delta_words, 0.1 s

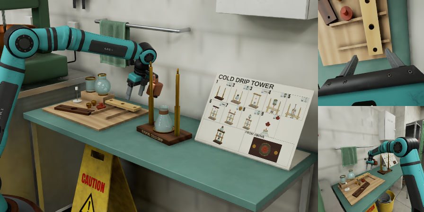R -119 581 1942, -26 95 19, 62 1 78, 80. Camera 1466, 0 31 95, 100 0 0

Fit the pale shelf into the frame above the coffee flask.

R right 7 down 25 away 9 tipaway 1 cw 3 tipleft 1
